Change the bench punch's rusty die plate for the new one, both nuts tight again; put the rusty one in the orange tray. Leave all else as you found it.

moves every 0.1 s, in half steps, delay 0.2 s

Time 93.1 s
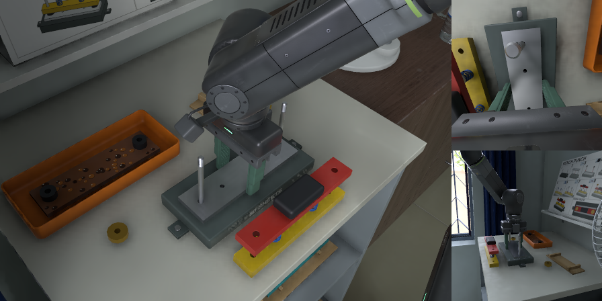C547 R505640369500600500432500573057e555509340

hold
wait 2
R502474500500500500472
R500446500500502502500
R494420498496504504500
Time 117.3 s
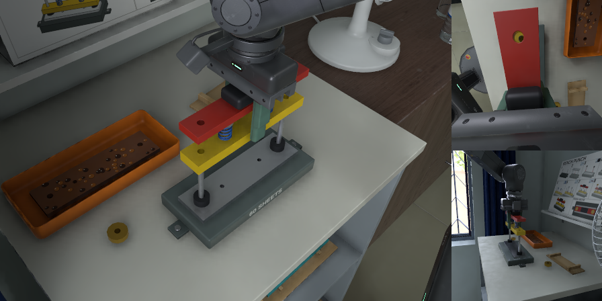C547 R506615371500600500432500573036e572501336

R502530500
R500536500
R502534498
R502536498
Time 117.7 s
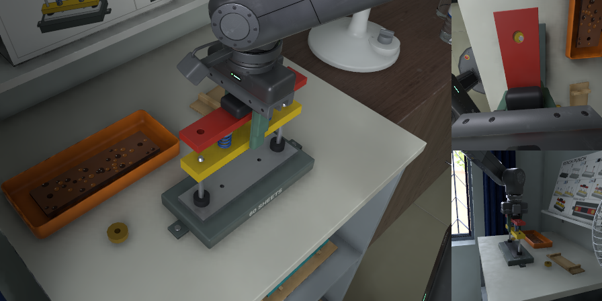C547 R506620371500600500432500573036e569502337

R502536500
R502534500
R502530500
R502522500
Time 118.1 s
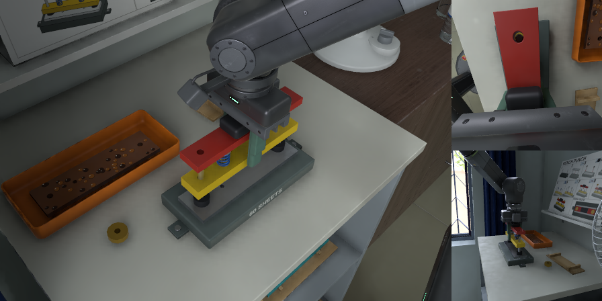C547 R506629371500600500432500573036e563505338

R502516500500500500518
R502512498
hold
hold
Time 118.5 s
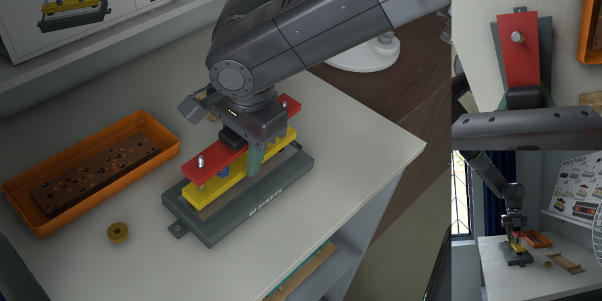C547 R506633371501600501432500573037e560506339

hold
hold
hold
R502498500
R502494500
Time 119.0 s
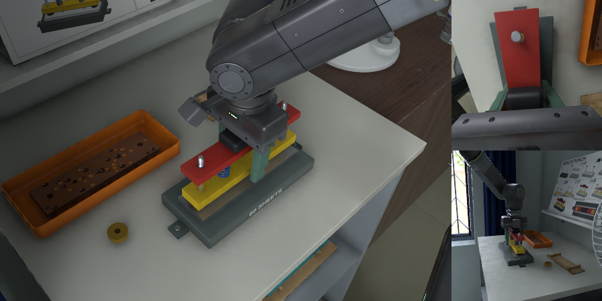C547 R506634371500600500432500573054e559506339

R502472500
R502444500
R502416500
R500400498500500500490
R498408496500496500500
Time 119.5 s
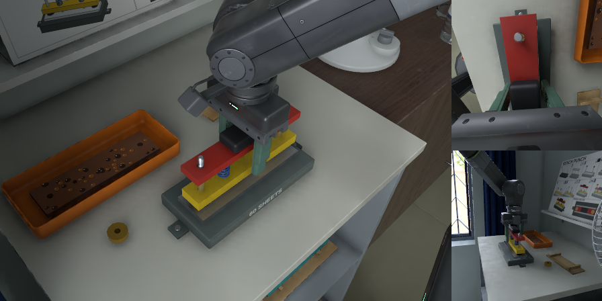C547 R506628371500600500432500573054e564504338

R492428494500488500500
R468456482500464500500
R444476470500438500500
R428496460500416500500
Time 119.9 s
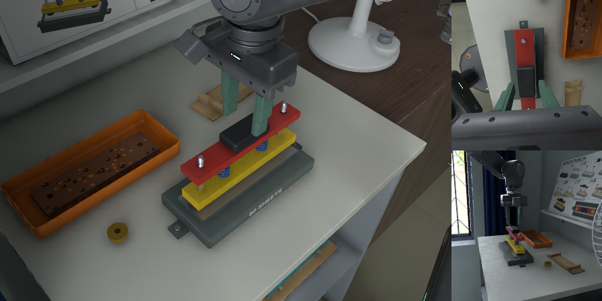C547 R504608370500600500427500568044e574500334

R424508456500402500500
R422518454500398500500
R422522456500396500500
R424530458500396500500
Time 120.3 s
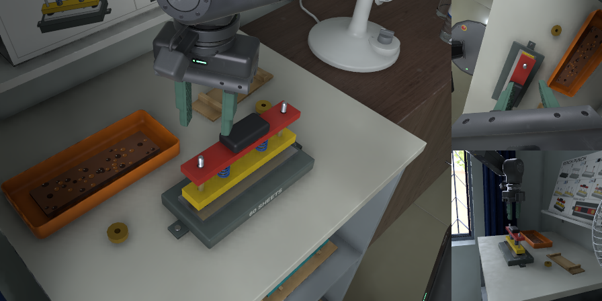C547 R489608361500600500400500509044e563504333

R428536458498396500500
R434548462498396502500
R442560468500396502500
R456572474500398502500
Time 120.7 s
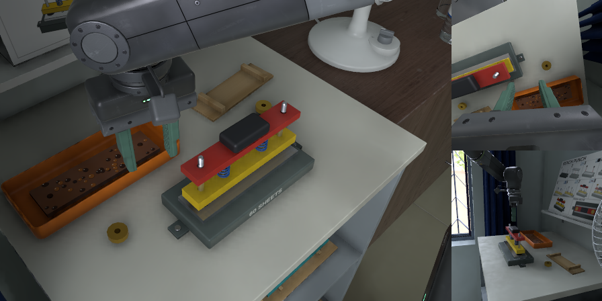C547 R472615352501600500423501436044e548512330

R470576482500406502500
R486566490500432500500
R496550496500462500500
R500526500500484502500
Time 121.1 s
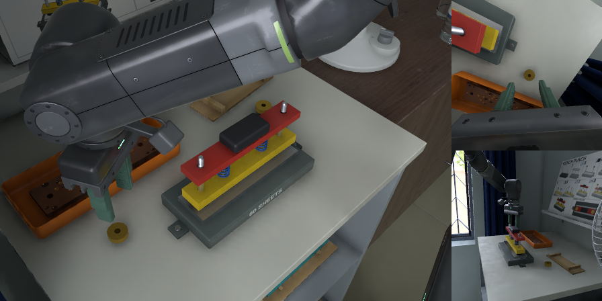C547 R463629347500600500478500402044e538518329

hold
hold
hold
R502528500
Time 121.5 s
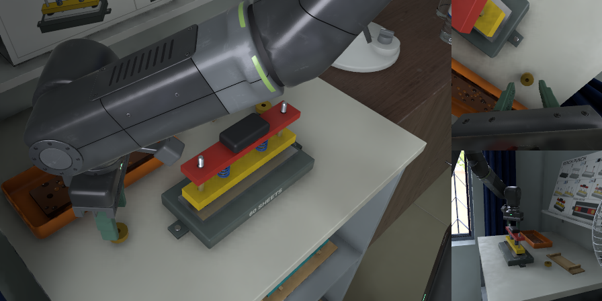C547 R462636346500600500496500400044e534521329

R502552500
R502546500
R502522500500502500460
R504508500500502500460
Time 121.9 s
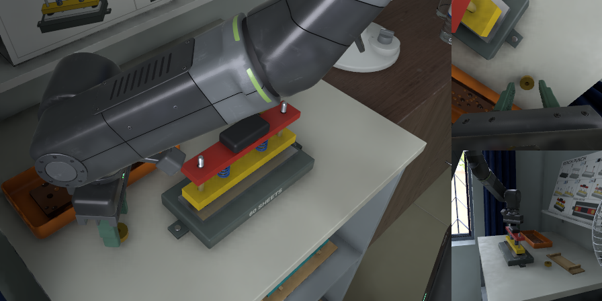C547 R462643346500600500496500400044e530525329

R502500500500498500460
hold
hold
R502498502500500500473
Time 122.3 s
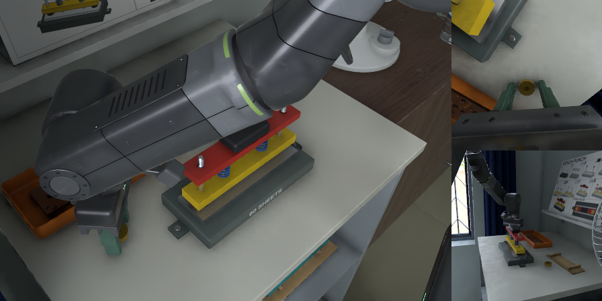C547 R462645346500600500496500400034e530525329

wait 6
R504498500
hold
hold
hold
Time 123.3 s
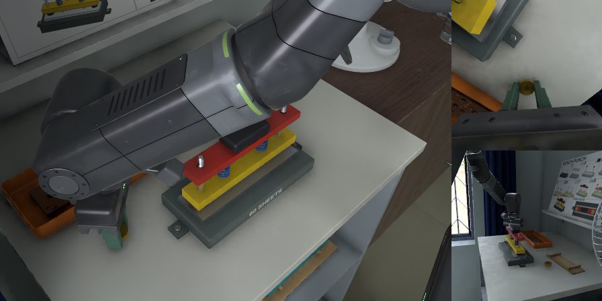C547 R462645346500600500496500400027e530525329

R504470502500494502500
R506442502500482502500
R514432504500448500500
R520438506500414498500
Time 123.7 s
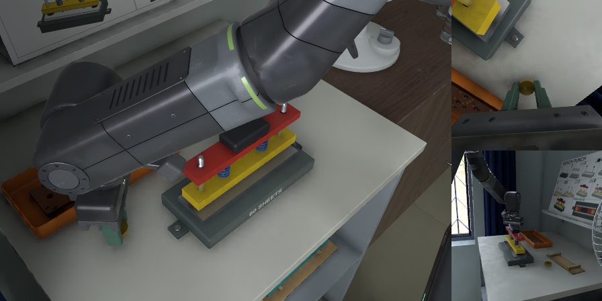C547 R462639347499600500502500400027e533522329

R526442510500398498500
R530446512500394500500
R534450512500392500500
R538452512500392500500
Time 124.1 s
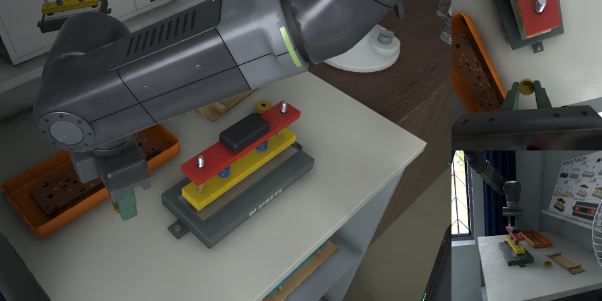C547 R467627348500600500567500426027e542516329

R540454514500394500500
R540456514500394500500
R542458514500392500500
R544458514500392500500
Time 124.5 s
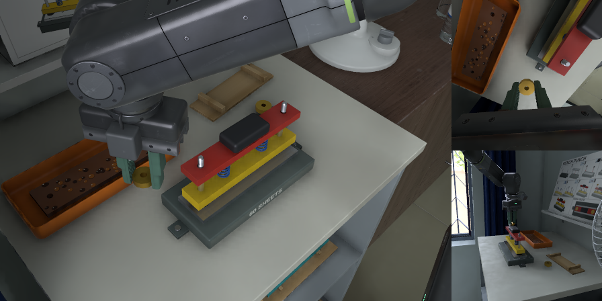C547 R475617351500600500600500497027e552509330

R546460516502394500500
R546464516502396500500
R548472516500404500500
R546482516500416500500
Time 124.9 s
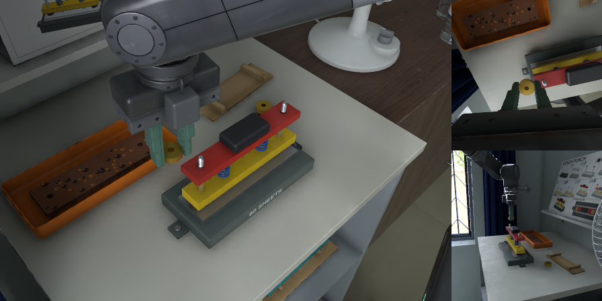C547 R485609354500600500571500570027e562504331

R532504512500444498500
R516524506500472498500
R504522502500488500500
hold
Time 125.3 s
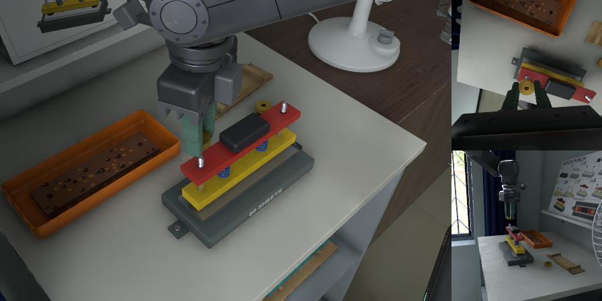C547 R491609357500600500535500594027e566503332

hold
hold
R502506500
R502514500
R502516498
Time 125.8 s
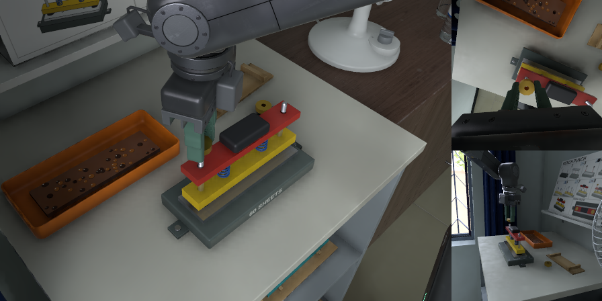C547 R491610357500600500533500594027e566503332

R502514498
R502512500
R502510500
hold
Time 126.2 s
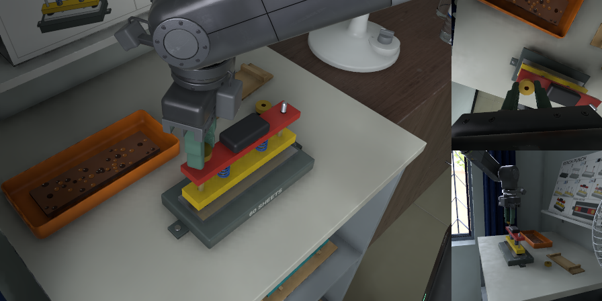C547 R491614357500600500533500594027e564503332

R504500500
hold
hold
R502502500
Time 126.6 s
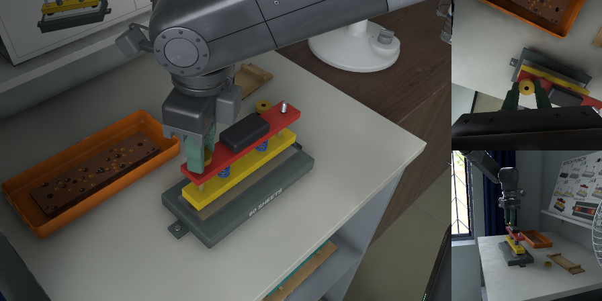C547 R492615357500600500533500594027e564504332

R502506500500508500500
R502506500500546500500
R502502500500588500500
R502502500500608500500
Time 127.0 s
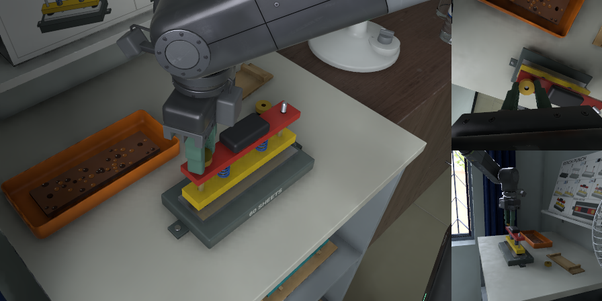C547 R492616357500600500539500592027e563504332

R502502500500612500500
R502502500500612500500
R502502500500612500500
R502502500500612500500
